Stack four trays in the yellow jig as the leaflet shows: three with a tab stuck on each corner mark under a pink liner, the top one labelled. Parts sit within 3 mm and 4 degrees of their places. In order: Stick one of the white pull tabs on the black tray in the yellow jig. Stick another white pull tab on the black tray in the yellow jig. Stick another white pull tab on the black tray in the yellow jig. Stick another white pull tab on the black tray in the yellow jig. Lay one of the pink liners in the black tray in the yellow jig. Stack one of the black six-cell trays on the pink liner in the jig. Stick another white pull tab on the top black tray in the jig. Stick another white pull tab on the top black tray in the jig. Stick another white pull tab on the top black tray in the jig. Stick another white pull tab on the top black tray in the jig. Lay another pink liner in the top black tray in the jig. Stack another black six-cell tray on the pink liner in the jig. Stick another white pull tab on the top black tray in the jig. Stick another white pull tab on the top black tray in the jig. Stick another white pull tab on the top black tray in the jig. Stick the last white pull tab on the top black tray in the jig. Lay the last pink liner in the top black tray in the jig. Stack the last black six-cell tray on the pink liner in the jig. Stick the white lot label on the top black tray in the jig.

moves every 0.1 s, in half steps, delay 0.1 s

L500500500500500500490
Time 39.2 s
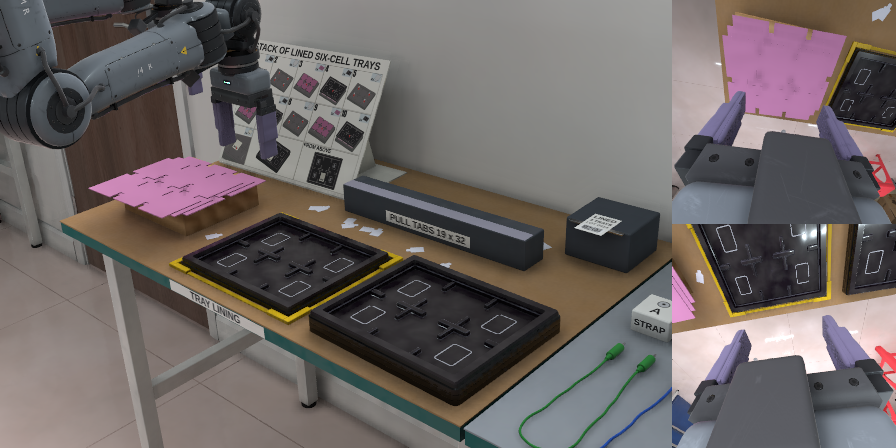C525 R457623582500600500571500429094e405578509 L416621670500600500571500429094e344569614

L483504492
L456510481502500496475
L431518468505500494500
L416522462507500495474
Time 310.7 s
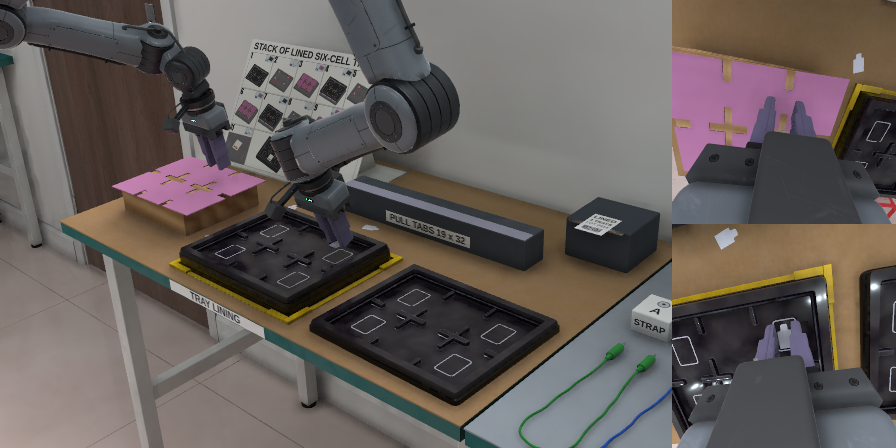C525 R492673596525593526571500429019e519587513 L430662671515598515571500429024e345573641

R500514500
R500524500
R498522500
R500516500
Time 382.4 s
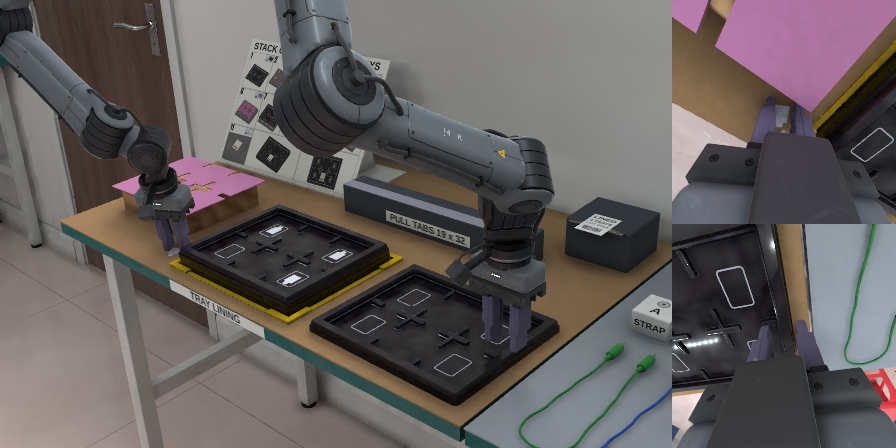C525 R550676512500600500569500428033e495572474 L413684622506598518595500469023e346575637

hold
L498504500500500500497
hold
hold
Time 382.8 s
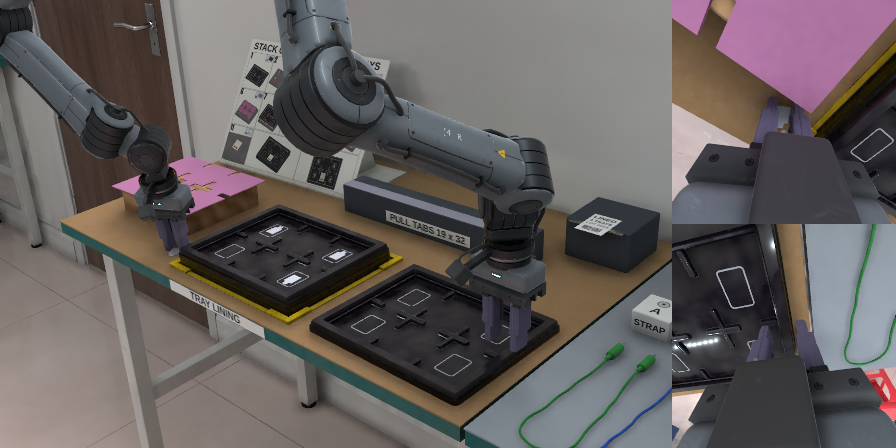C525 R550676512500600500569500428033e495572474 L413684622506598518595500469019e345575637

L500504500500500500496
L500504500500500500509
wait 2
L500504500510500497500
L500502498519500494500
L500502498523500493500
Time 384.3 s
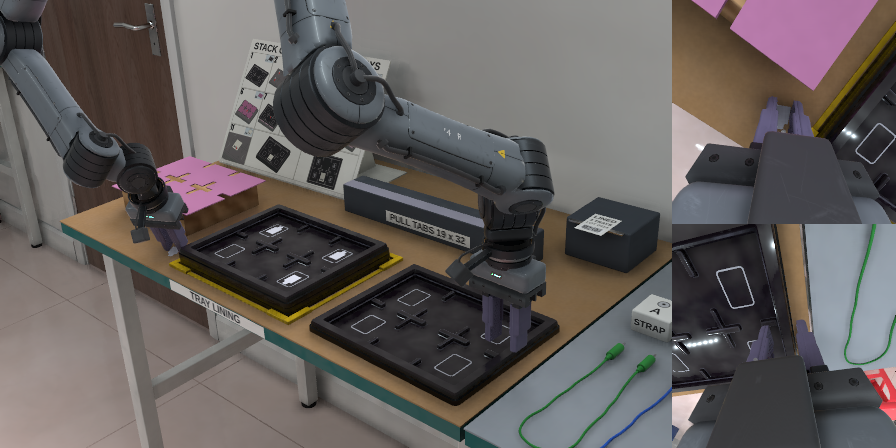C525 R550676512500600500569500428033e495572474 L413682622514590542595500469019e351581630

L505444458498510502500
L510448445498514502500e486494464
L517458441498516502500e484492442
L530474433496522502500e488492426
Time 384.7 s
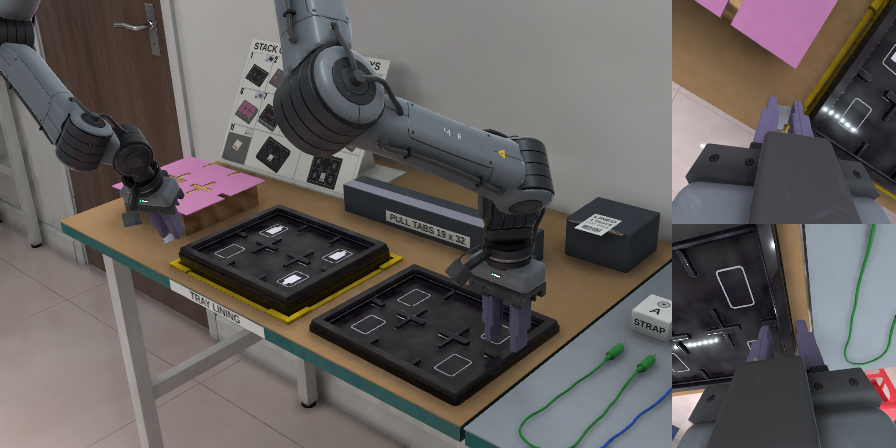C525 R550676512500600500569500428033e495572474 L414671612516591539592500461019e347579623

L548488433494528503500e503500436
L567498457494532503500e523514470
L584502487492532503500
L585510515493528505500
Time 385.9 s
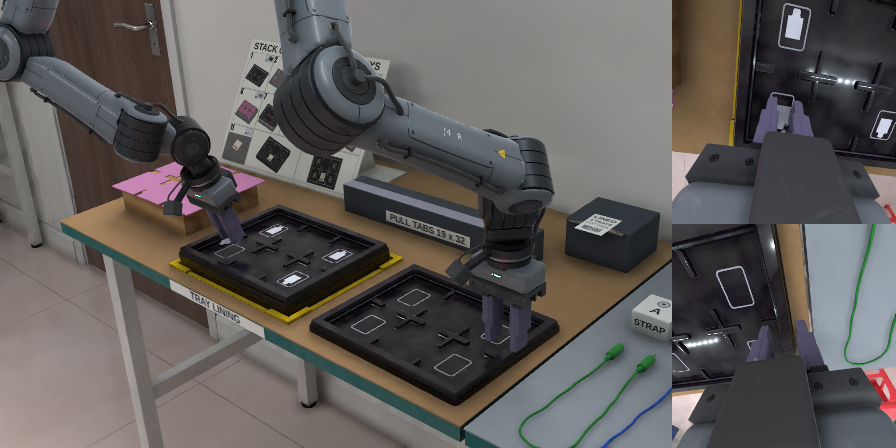C525 R550676512500600500569500428033e495571474 L443674607523594523570500429019e358586620

L498522502
L498522502
L500516500498498500500
L500510498
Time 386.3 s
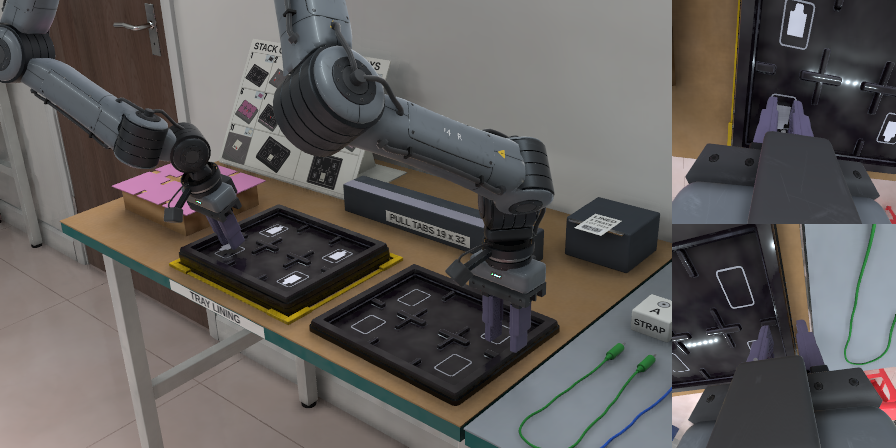C525 R550676512500600500569500428033e495571474 L442678608523595523571500429019e359586619

L500506500500500500510
L500502500500500500506
L500500500
hold
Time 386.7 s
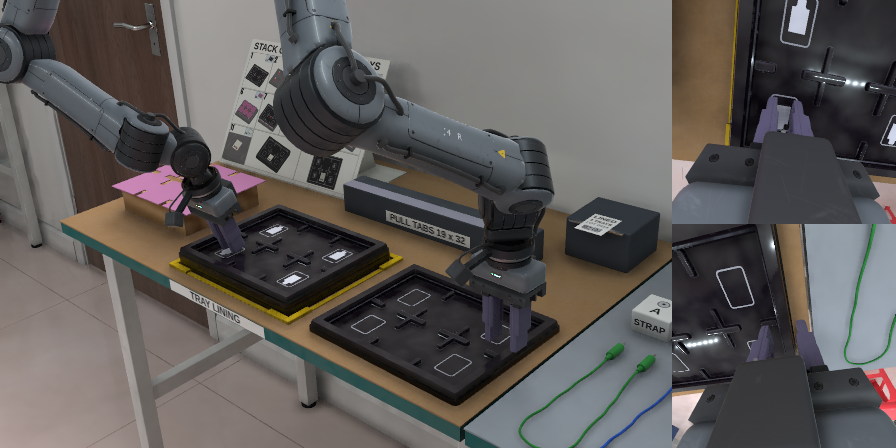C525 R550676512500600500569500428033e495571474 L442679607523595523571500430021e359586619

hold
L496498498493500507500
L495498493484500514500e501502510
L495496491482500516500
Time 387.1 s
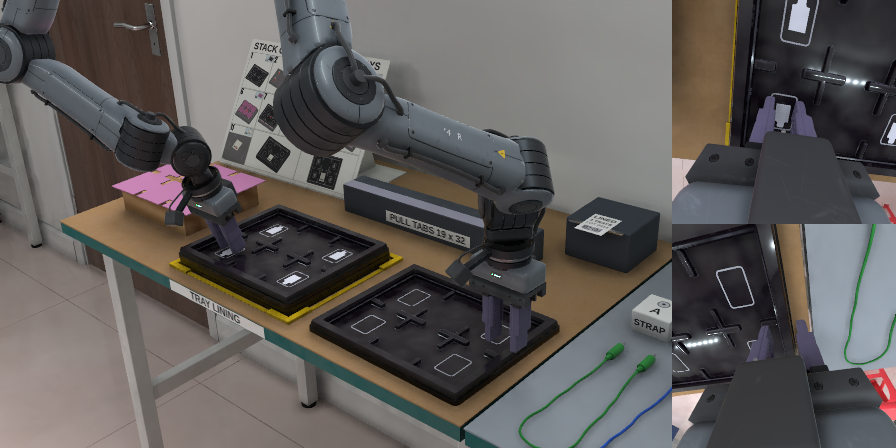C525 R550676512500600500569500428033e495572474 L442678607519596519571500430025e359586620

L495496493484500516500
L495498493489500511500
L498500498
hold
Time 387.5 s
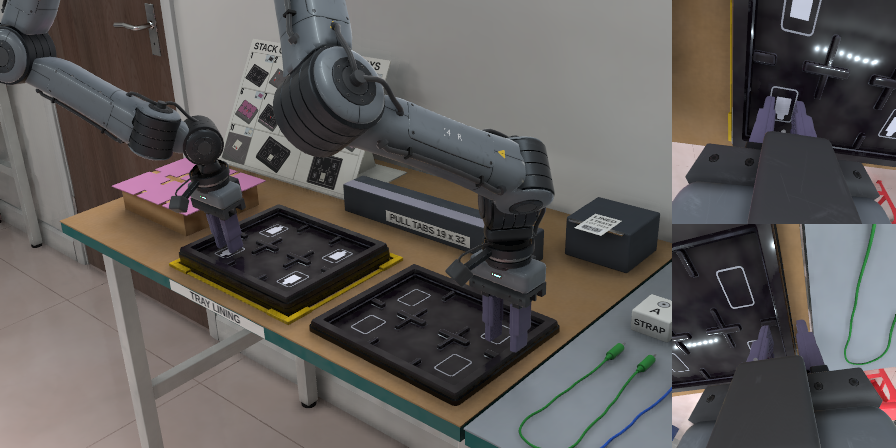C525 R550676512500600500569500428033e495572474 L441678606510599510571500430025e359586620

L502500500500502500488
hold
L500500500500500500500
hold
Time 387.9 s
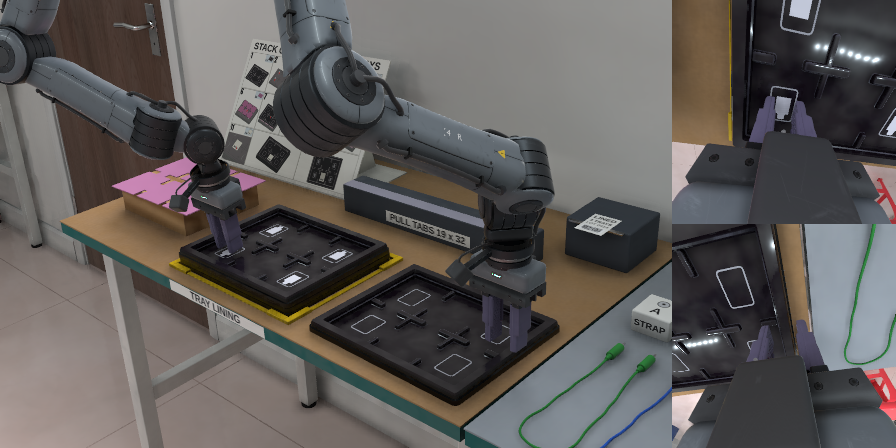C525 R550676512500600500569500428033e495572474 L441678606510599510571500429025e359586620

hold
hold
L500500500498500502500
L502506498489500511500
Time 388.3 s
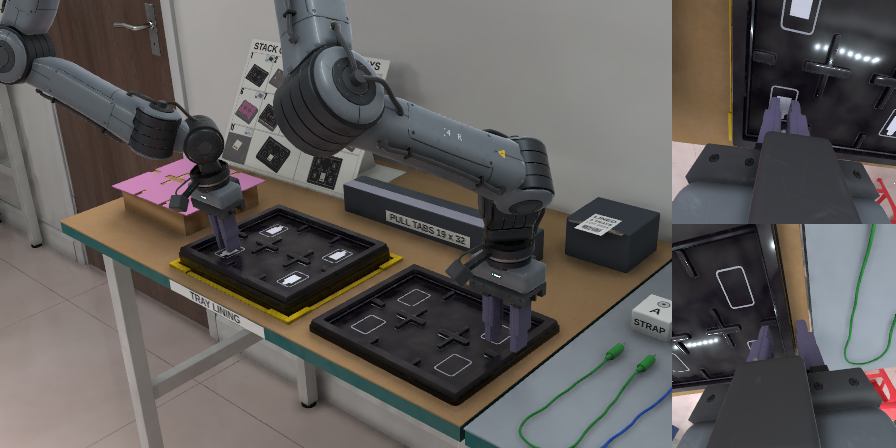C525 R550676512500600500569500428033e495572474 L441678606510599510571500429013e359586619

L502512500482500518500
L500514500486500515500
L496514500493500505500
L498510500
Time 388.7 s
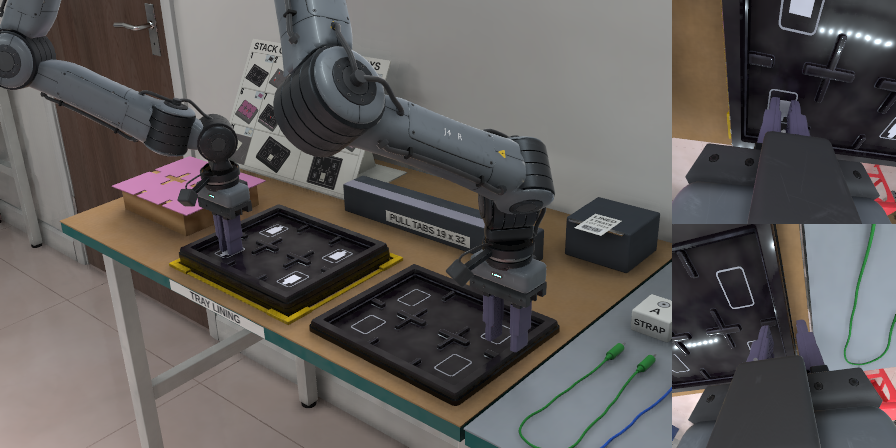C525 R550676512500600500569500428033e495572474 L441680605500600500571500429013e361587613

hold
hold
L496490504500500500525
L493472509502500500500
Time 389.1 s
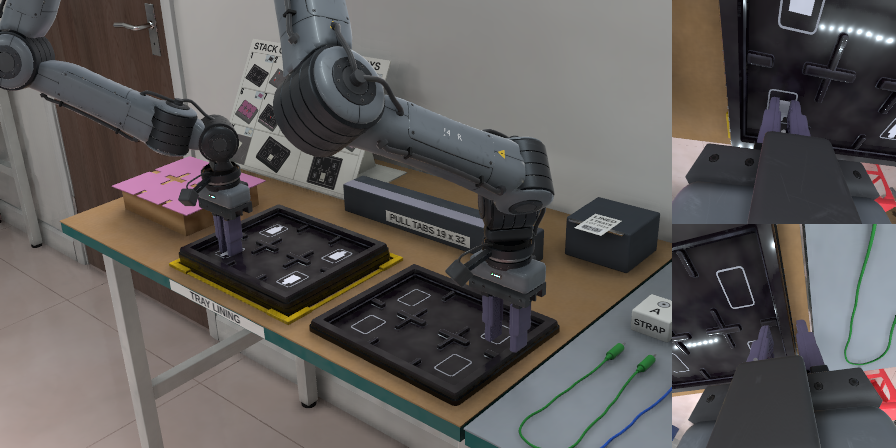C525 R550676512500600500569500428033e495572474 L441680605500600500571500429013e360587613

L487458527504500496500
L481454546505498494500
L471454565507498493500
L467456579509500491500
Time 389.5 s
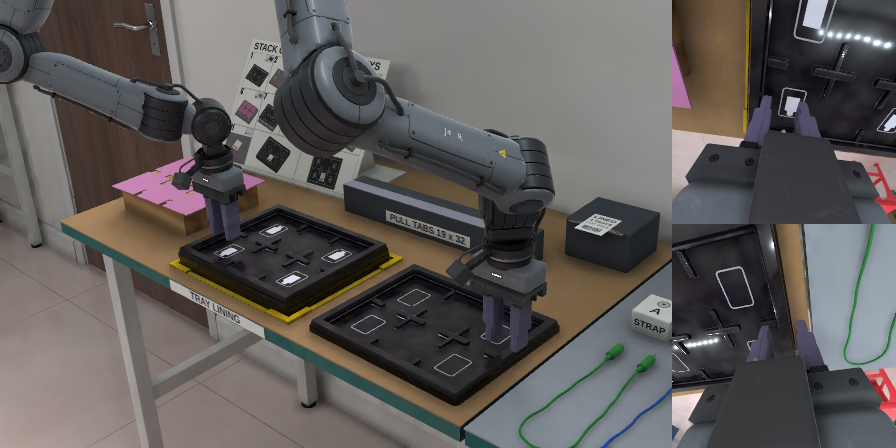C525 R550676512500600500569500428033e495572474 L438671613503600503571500430038e352582619

L467466583511500491500
L467478581511498491500e454462495
L464486585511498489500e458462483
L460492592511498489500e464464482
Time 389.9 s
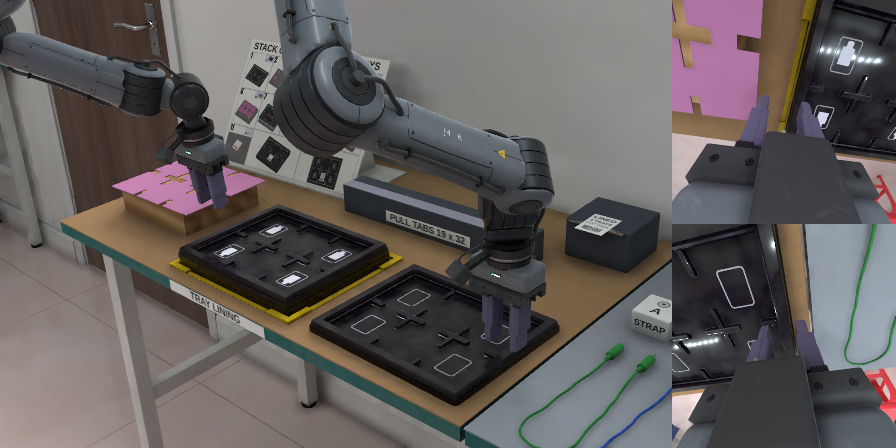C525 R550676512500600500569500428033e495572474 L431664631510599510572500431038e341574617

L459496596511498489500e471470491
L459496598511498489500
L459496598511498489500
L459494594511498489500
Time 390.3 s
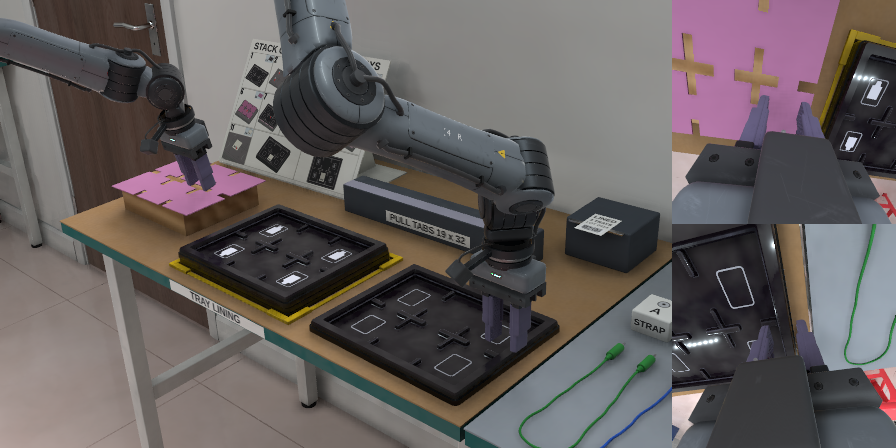C525 R550676512500600500569500428033e495572474 L422663653518597519573500431038e335567617

L467494575509500493500
L478498554507500495500
L489500529
hold
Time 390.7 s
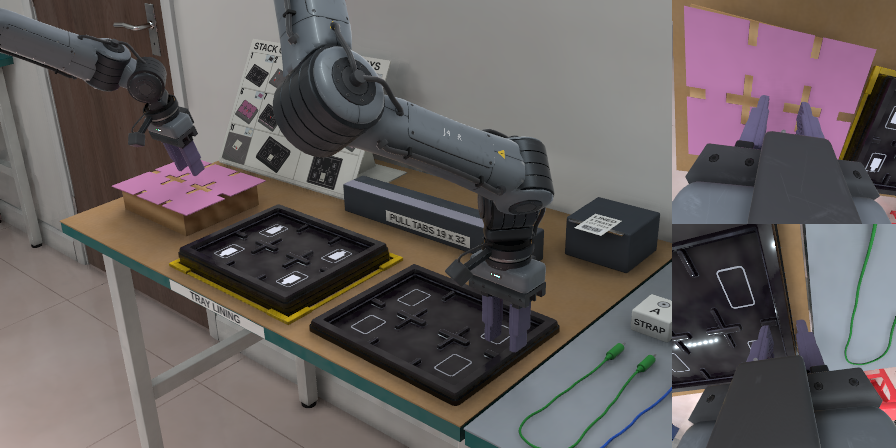C525 R550676512500600500569500428033e495572474 L416662668523594524573500432038e333565620

hold
hold
hold
L500516502
L500532502
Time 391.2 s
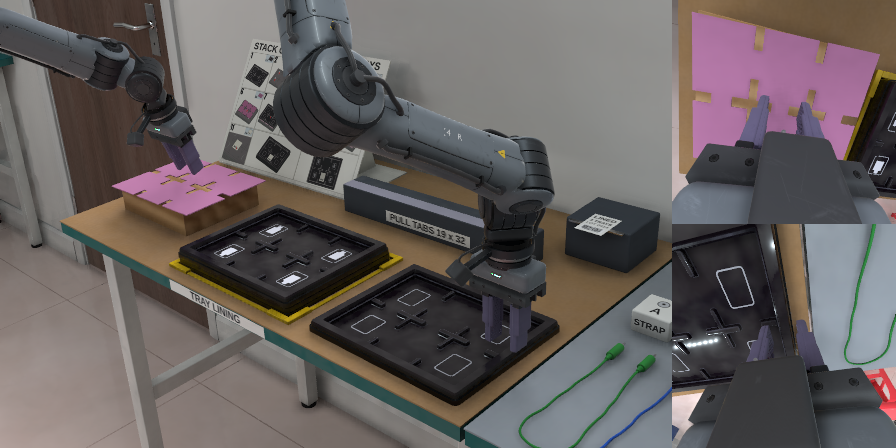C525 R550676512500600500569500428033e495572474 L415662668523594525573500432038e333565620

L500532502
L498522500502500500500
L498512500
L500506500
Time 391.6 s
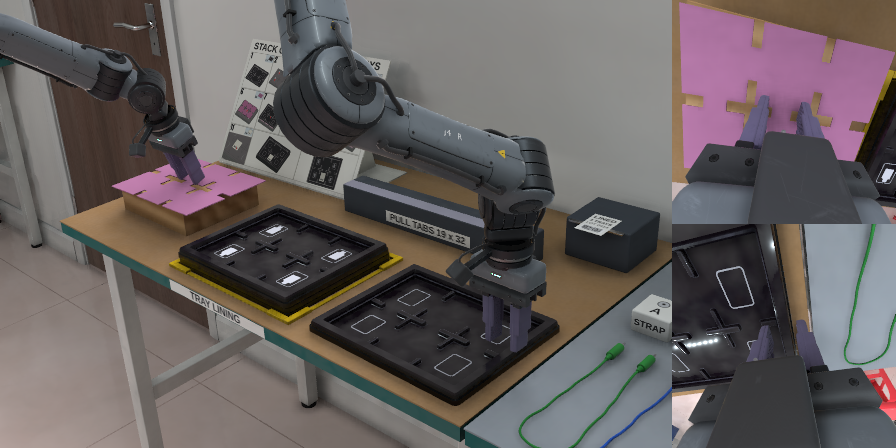C525 R550676512500600500569500428033e495572474 L415669668523594525573500432038e335567620

hold
hold
L500500500500500500497
hold
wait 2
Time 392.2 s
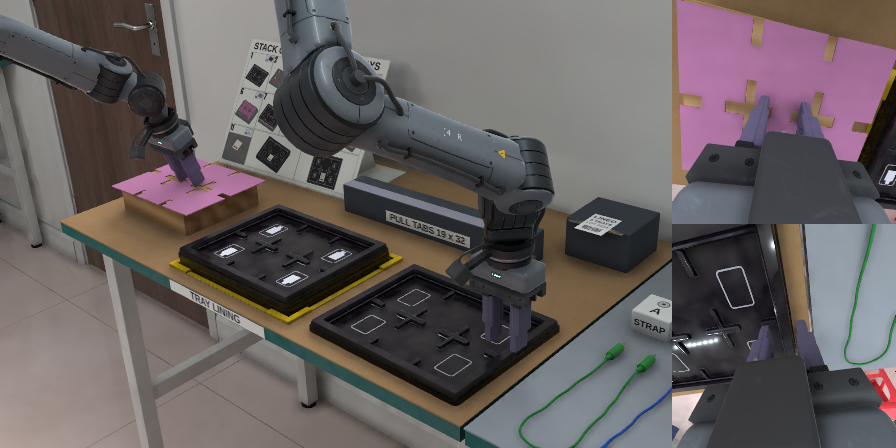C525 R550676512500600500569500428033e495572474 L415669668523594525573500432036e335568620

L500500500500500500497
hold
L500500500500500500497
hold
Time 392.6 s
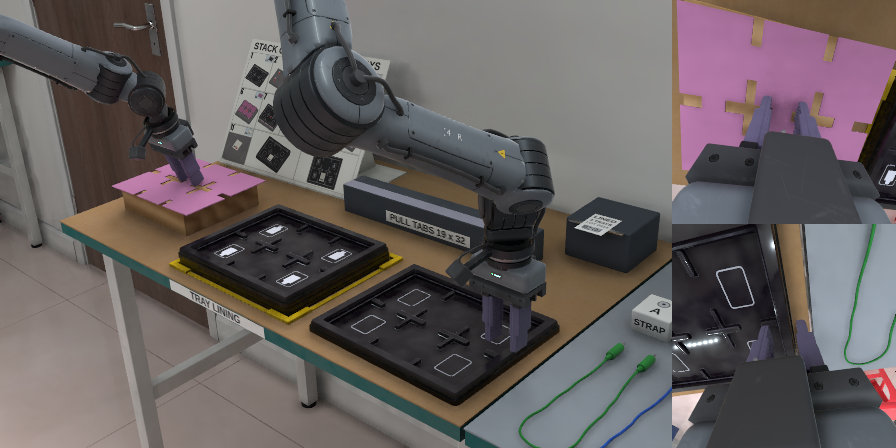C525 R550676512500600500569500428033e495572474 L415669668523594525573500432029e335568620

L500500500500500500497
hold
L500500500500500500497
hold
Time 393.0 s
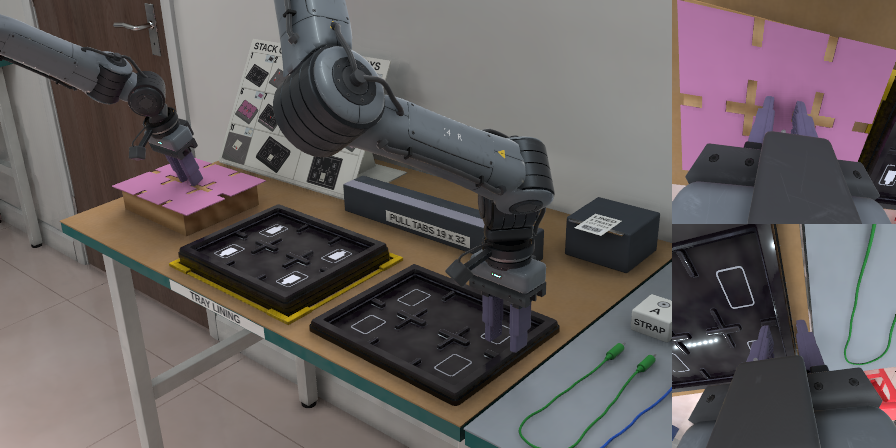C525 R550676512500600500569500428033e495572474 L415669668523594525573500432026e335568620

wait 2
L500496500
L500492500
L500486500
L504482498
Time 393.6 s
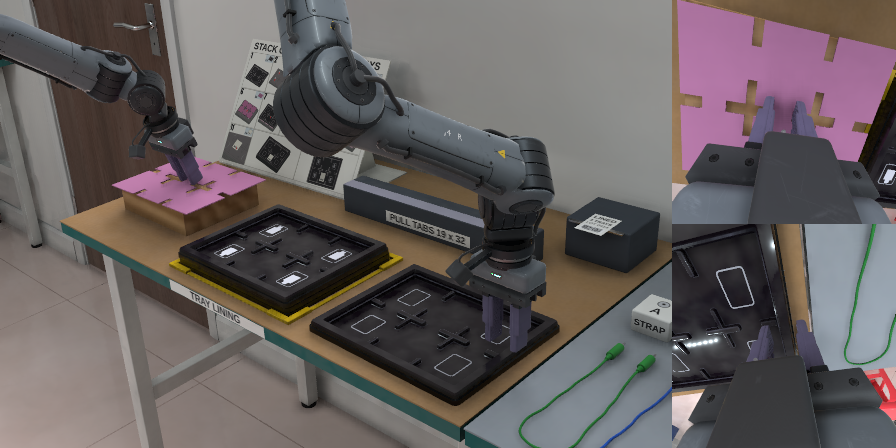C525 R550676512500600500569500428033e495572474 L415668668523594525573500432026e335567620

L518482480
L533484457
L547488439500502500500e510510483
L556492432
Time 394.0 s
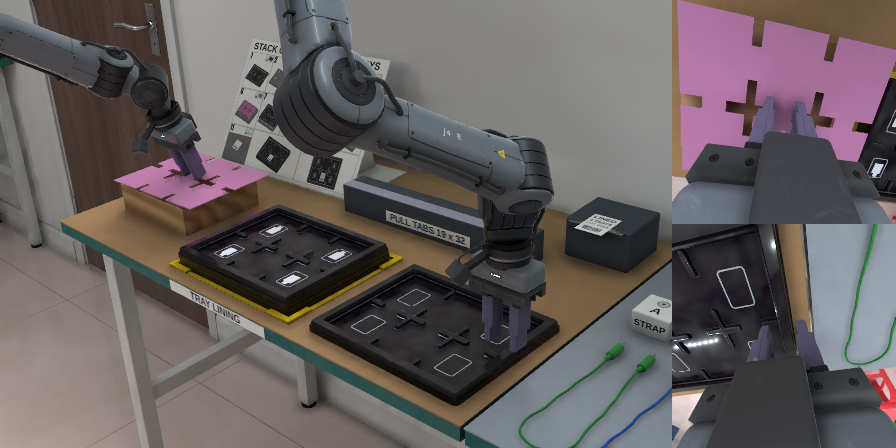C525 R550676512500600500569500428033e495572474 L420664662523594525573500432026e335568617

L560496428
L563498423
L563500421
L563500423500502500500
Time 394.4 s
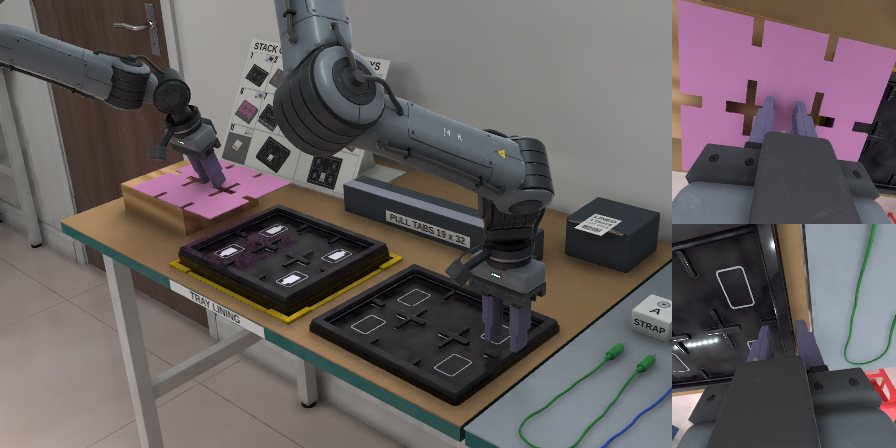C525 R550676512500600500569500428033e495572474 L433663645524594525572500431026e343574611

L563500423
L563500423
L563500421
L563500423
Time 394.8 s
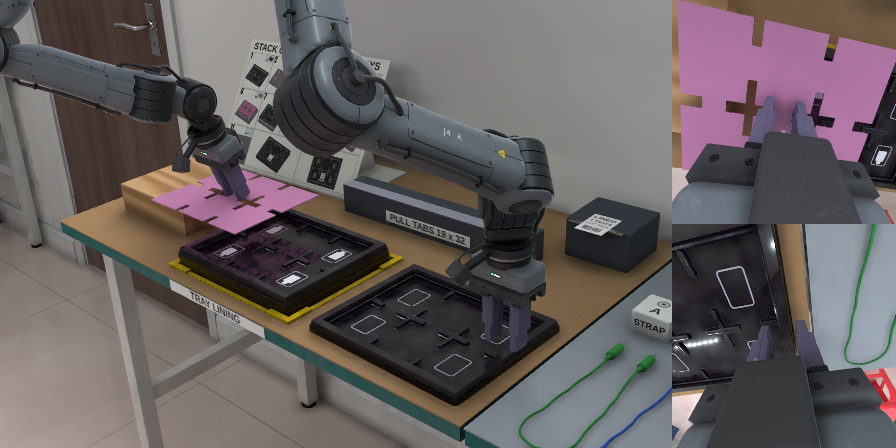C525 R550676512500600500569500428033e495572474 L447663628524594525572500430026e355582603

L558506430500502500500
L553514438
L551528437
L549538437e559514474
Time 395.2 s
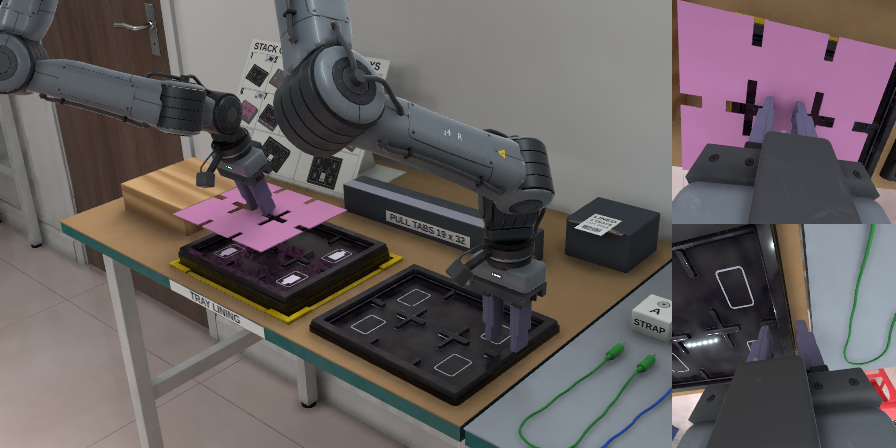C525 R550676512500600500569500428033e495572474 L460665612524594525571500430026e369587594

L540534452
L526524469
L512512485
hold
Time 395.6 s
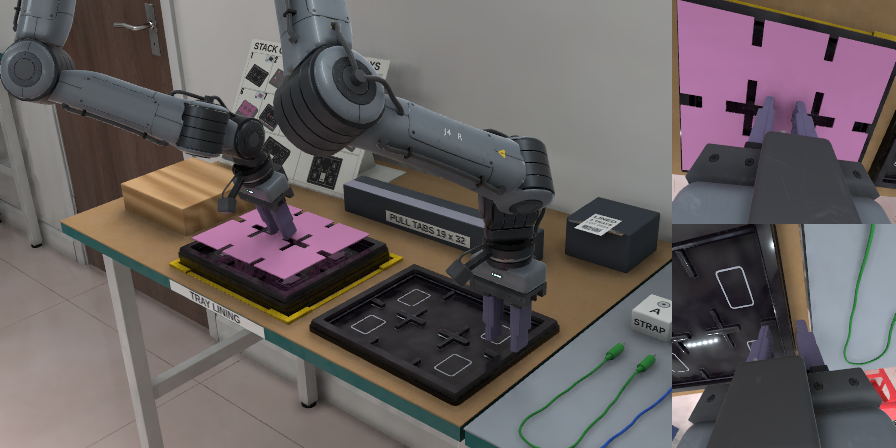C525 R550676512500600500569500428033e495571474 L467672602524594525571500430026e377588591

L498500500
hold
L500502500
L500512500
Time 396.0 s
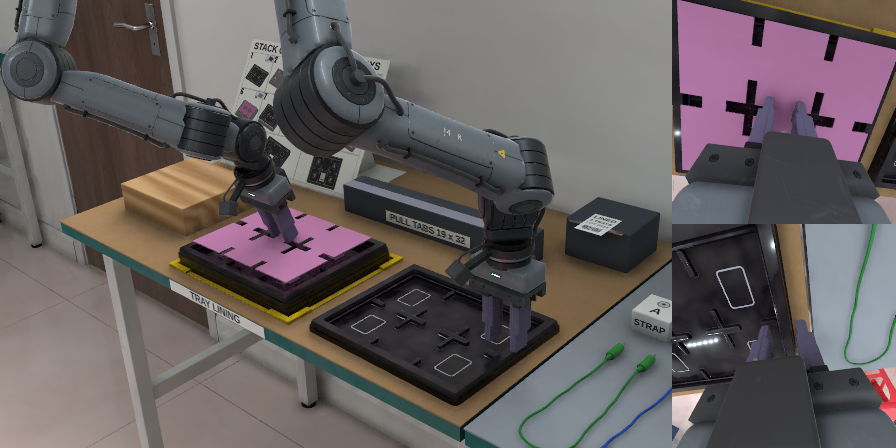C525 R550676512500600500569500428033e495571474 L467672602524594524571500430026e377588591

L498522500
L498522500
L498516500
L500510500
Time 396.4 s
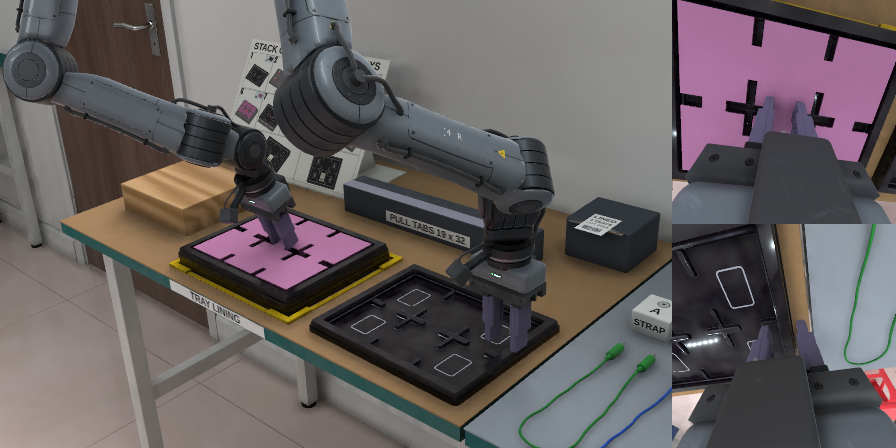C525 R550676512500600500569500428033e495571474 L467676602524594525571500430026e377588592

L500504500500502500507
hold
L500500500
hold
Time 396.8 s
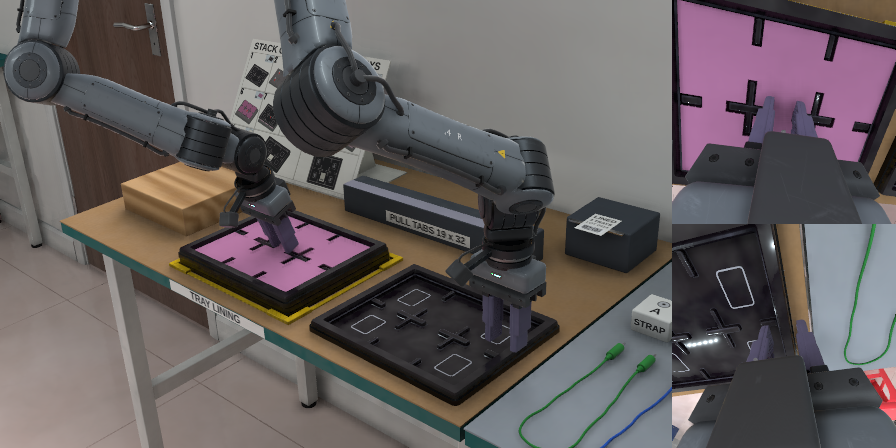C525 R550676512500600500569500428033e495571474 L467677602524594524571500429031e377588592

hold
hold
R500516500 L497486506
R500530500500502500500 L492470513498500502491
R500530502 L481466530
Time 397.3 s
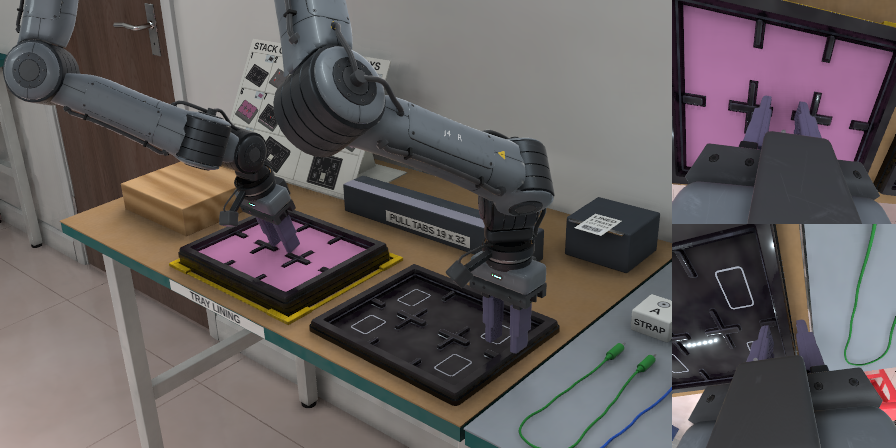C525 R550679512500600500569500428033e495573475 L466675603524594524570500429033e376588592

R500522502 L472470549498500502500
R500512502 L464474568498500504500
R500504502500500498468 L457478580498498504500
R500502500 L454480583498498504500
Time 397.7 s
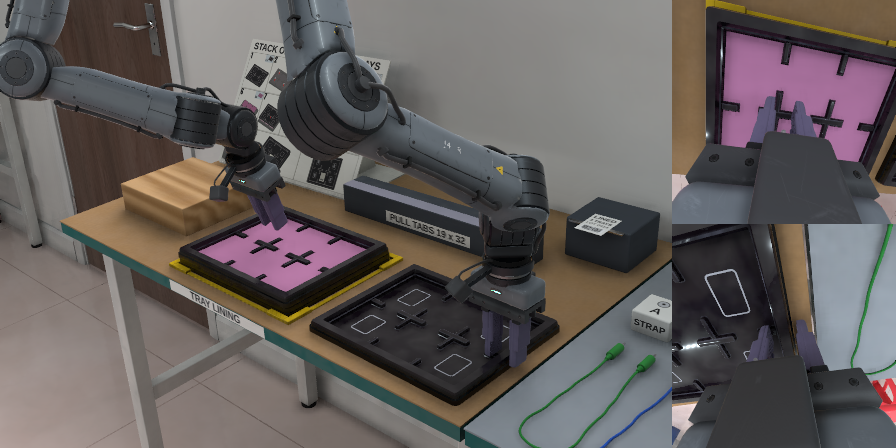C525 R550683512500600500569500427033e495574476 L460668615522595522571500429024e367587598

L452480583496500504500
R500500500 L454480585
L454482583498500504500
L457488582498500504500
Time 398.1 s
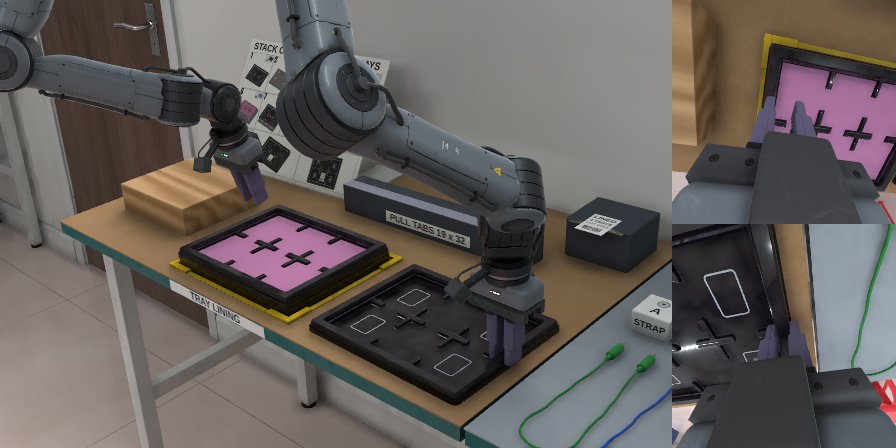C525 R550683512500600500569499427016e495574476 L450664634520596520571500429024e357584604

L457492580496500504500
L455496581
L454500585498500504500
L452502585496500504500
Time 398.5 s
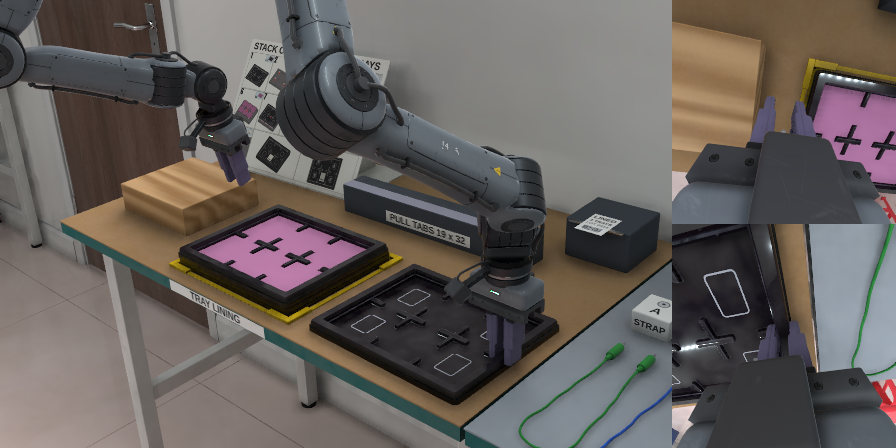C525 R550683512500600500569499427016e495574476 L440662652517597518571500430024e358582597

L454500583496500504500
L463500564
L472500549498500502500
L485500526
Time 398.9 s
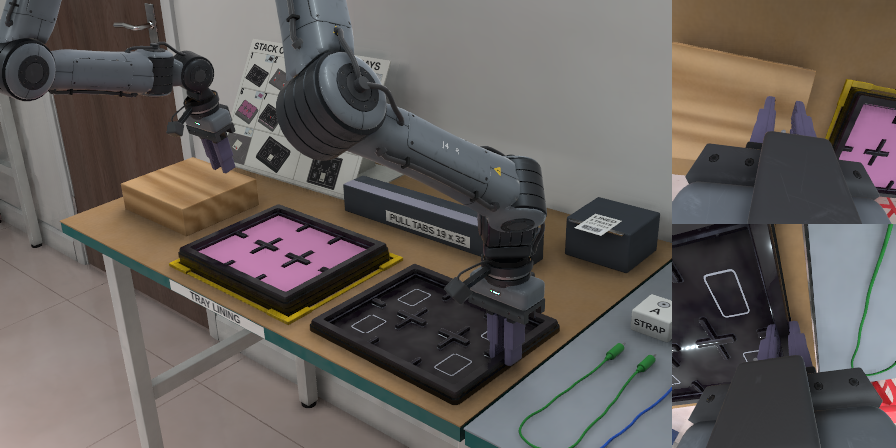C525 R550683512501600500569499427016e495574476 L431663669515598515571500430024e371587592

hold
hold
hold
R500494500 L500500500
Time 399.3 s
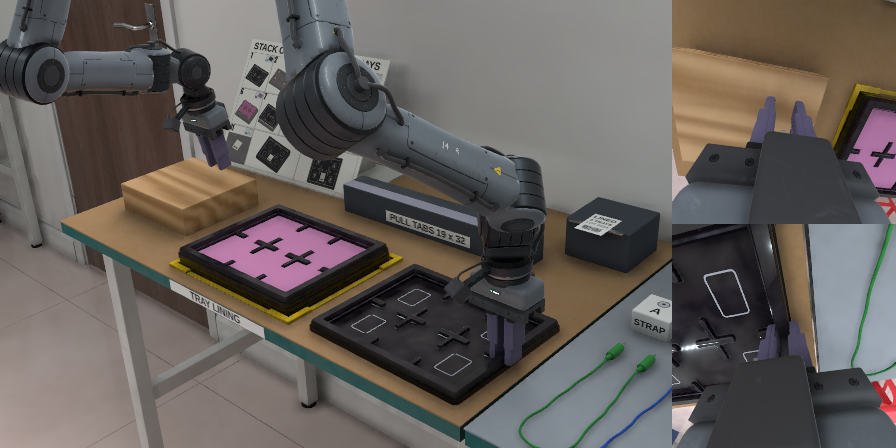C525 R550683512500600500569499427016e495574476 L430663671515598514571500430024e372587592

R500488500
R500482500
R498478502
R493472507
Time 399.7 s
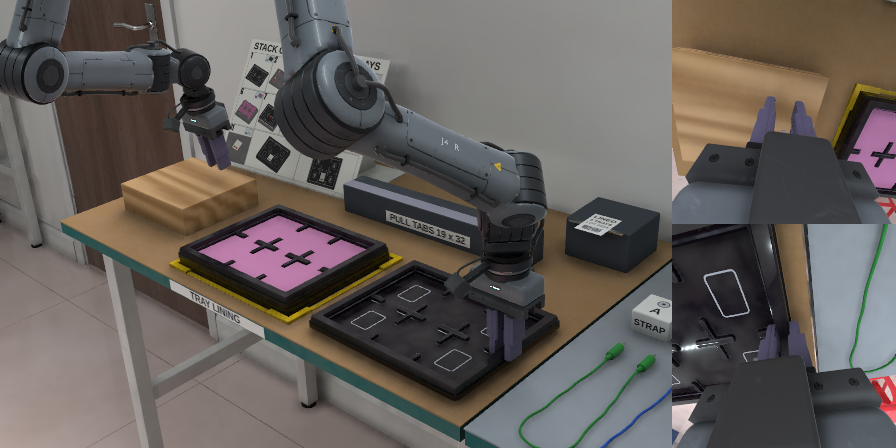C525 R550680512501600500569499427016e494572475 L430663671515598514571500430024e372587592

R484466516
R471464529
R461466540
R450476551502498502500
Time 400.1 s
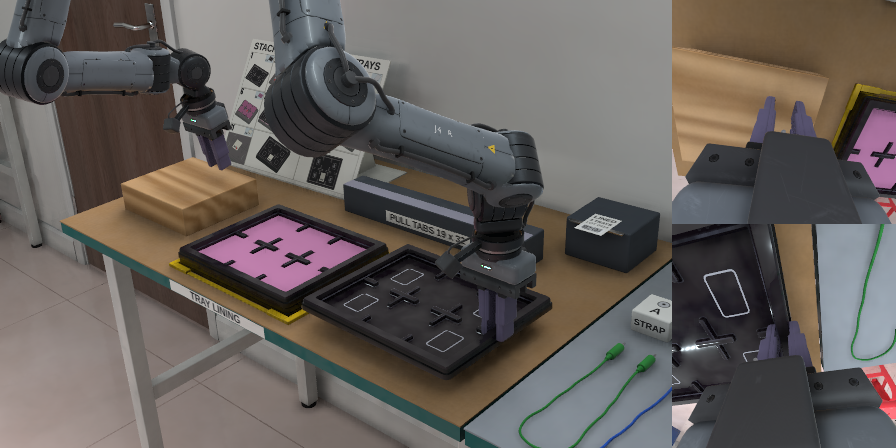C525 R546672517501600500569499427016e490571474 L430663671515598514571500430024e372587592

R441490560
R436498567
R432500571
R432500571
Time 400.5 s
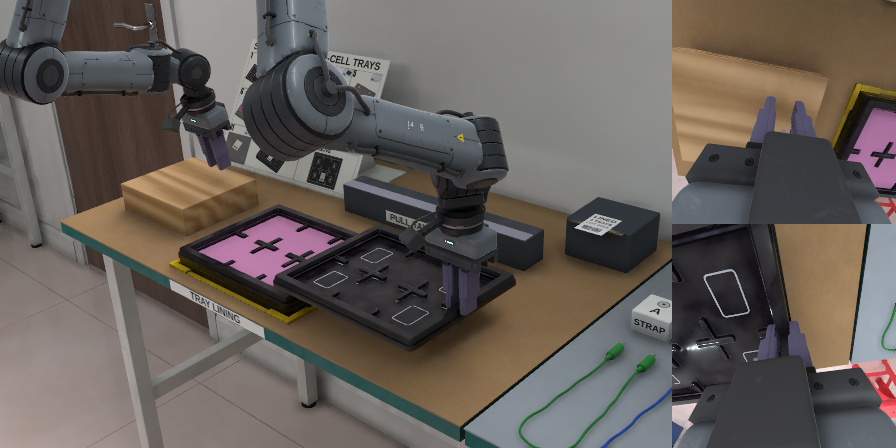C525 R533670531500600500569500428016e483574477 L430663671515598515571500430024e372587592

R432500571
R432498571502498500500
R430498571
R430500569
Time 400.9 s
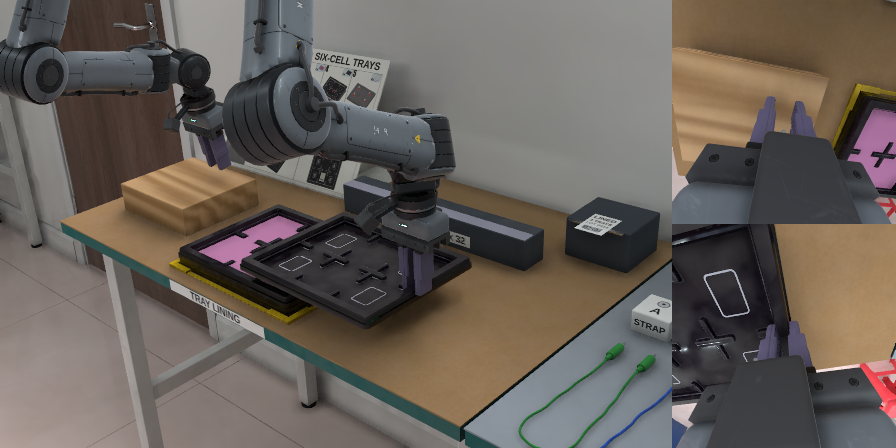C525 R518670547500600500570500428016e479577480 L430663671515598515571500430024e372587592

R432500569
R432500569
R432500569
R434504569502498502500
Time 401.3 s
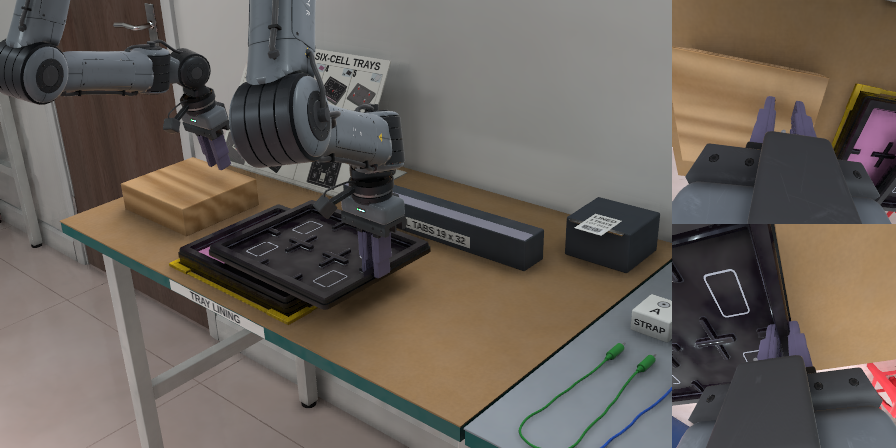C525 R503670562500600500570500428016e484580484 L430663671515598515571500430024e372587592

R439508564
R452508547
R471506529500498500500
R487502513
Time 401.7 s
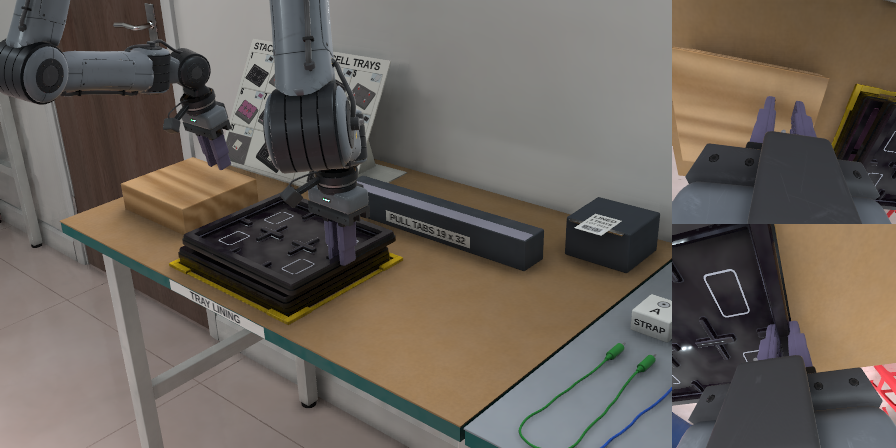C525 R491671575500600500570500429016e490585491 L430662671515598515571500430024e372587592

R495500506
hold
hold
R500506498
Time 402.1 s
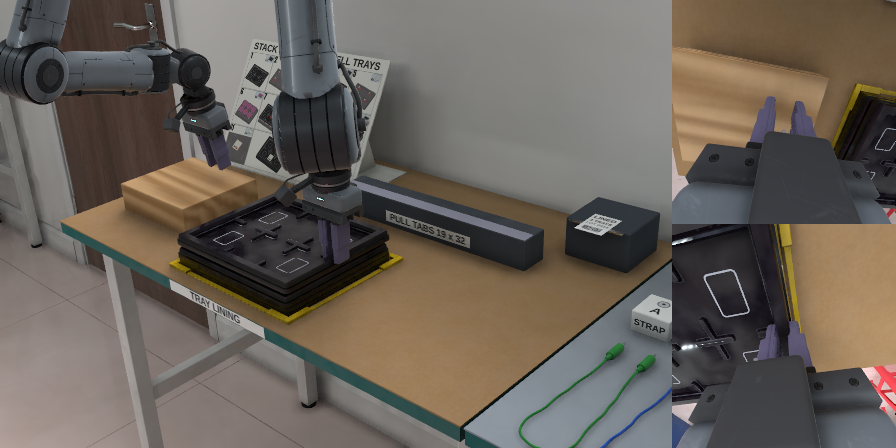C525 R490672576500600500571500429016e490585491 L430663671515598514571500430024e372587592

R500512498500502500500
R500516498
R498516500e509502505
R500512500e508502505
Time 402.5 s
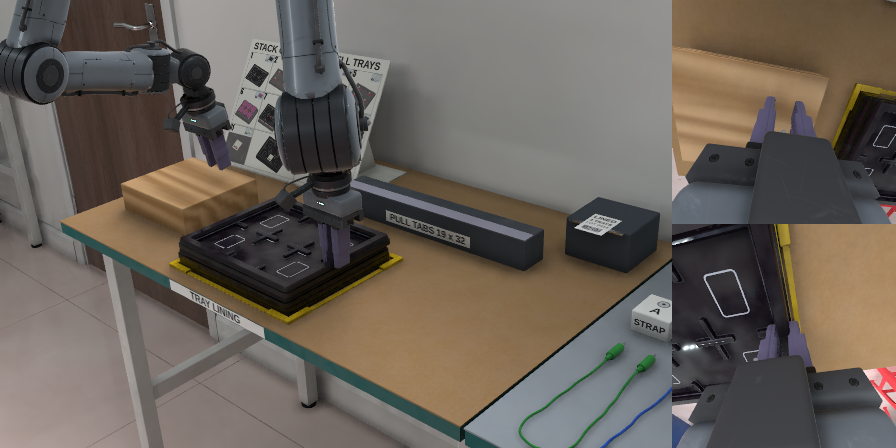C525 R490674576501600500570500429016e492585492 L430662671515598514571500430024e372587592

R500514498498498502512
R498506502
hold
hold
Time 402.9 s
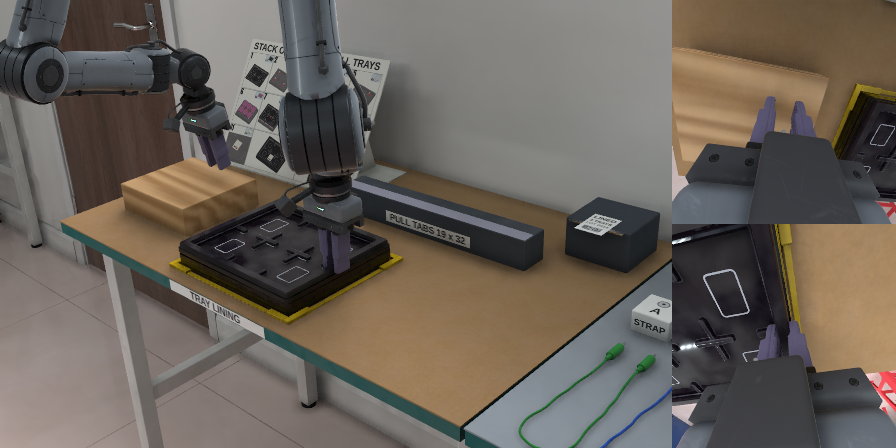C525 R490676575500600500571500429016e491586493 L430663671515598514571500430024e372587592

hold
hold
hold
hold
R508484501500500500530
